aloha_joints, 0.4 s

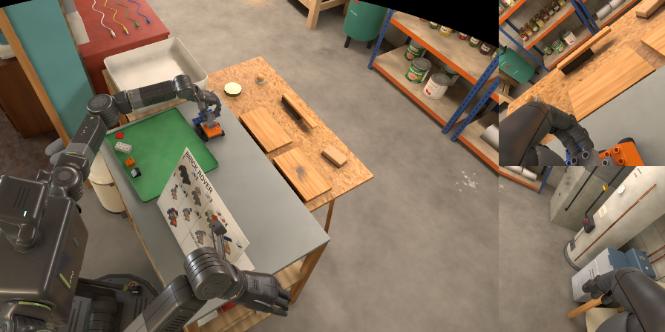R joints 128 21 -81 50 -97 94 -151, 604 -172 446, 0 0 -100, 100 0 0, 96, tips 15 -12 123, 21 106 124, 4 106 125, -13 107 122, -28 104 102. L joints 81 84 -69 69 75 -62 19, 467 691 118, 0 -1 -100, -84 -54 1, 25, tips 13 -26 124, 24 -65 125, 6 -67 125, -10 -43 55, -22 -42 51. Torso joints 247. Base. Camera 531 -422 1298, 6 58 -81, 100 -3 6
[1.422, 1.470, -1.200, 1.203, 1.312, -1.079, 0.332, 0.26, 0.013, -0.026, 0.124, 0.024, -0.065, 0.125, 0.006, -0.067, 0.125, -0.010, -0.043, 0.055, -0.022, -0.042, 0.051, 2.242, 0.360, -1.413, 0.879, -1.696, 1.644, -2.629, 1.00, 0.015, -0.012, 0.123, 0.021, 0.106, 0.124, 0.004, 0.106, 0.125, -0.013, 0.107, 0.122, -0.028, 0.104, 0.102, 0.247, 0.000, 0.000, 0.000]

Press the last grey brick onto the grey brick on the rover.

[1.375, 1.496, -1.218, 1.228, 1.355, -0.988, 0.356, 0.10, 0.021, -0.069, 0.103, 0.021, -0.041, 0.116, 0.005, -0.046, 0.116, -0.010, -0.042, 0.056, -0.021, -0.042, 0.051, 2.242, 0.360, -1.413, 0.879, -1.696, 1.644, -2.629, 1.00, 0.015, -0.012, 0.123, 0.021, 0.106, 0.124, 0.004, 0.106, 0.125, -0.013, 0.107, 0.122, -0.028, 0.104, 0.102, 0.247, 0.000, 0.000, 0.000]
